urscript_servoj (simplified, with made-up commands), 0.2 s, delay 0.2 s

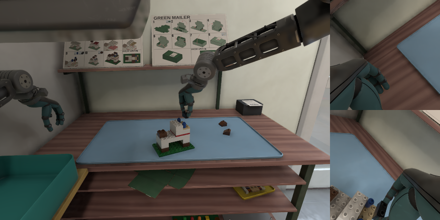R joints 2 80 -41 129 25 -39 50, 387 -291 154, 1 -1 -100, 95 31 0, 15, tips 15 26 124, 15 67 125, 7 45 63, -10 43 56. L joints -24 6 1 129 6 -68 0, 386 246 127, 0 0 -100, -100 5 0, 43, tips 15 -18 124, 24 -76 125, 7 -76 125, -10 -40 66. Torso joints 478. Base. Camera -257 -168 399, 94 -5 -34, -7 -100 -3
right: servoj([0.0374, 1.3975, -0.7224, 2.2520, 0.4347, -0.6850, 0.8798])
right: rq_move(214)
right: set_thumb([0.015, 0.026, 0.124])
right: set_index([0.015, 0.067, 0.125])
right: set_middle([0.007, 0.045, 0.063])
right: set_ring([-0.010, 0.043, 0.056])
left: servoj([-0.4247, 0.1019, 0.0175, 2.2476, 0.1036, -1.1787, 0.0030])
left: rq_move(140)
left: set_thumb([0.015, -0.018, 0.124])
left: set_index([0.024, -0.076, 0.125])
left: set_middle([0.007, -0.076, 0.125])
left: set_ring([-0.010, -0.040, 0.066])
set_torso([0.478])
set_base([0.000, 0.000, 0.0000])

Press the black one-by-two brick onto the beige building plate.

right: servoj([0.0145, 1.3832, -0.7308, 2.2178, 0.3957, -0.6614, 0.9005])
right: rq_move(253)
right: set_thumb([0.016, 0.040, 0.120])
right: set_index([0.017, 0.052, 0.121])
left: servoj([-0.4247, 0.1015, 0.0168, 2.2476, 0.1020, -1.1788, 0.0032])
left: rq_move(141)
left: set_index([0.023, -0.076, 0.125])
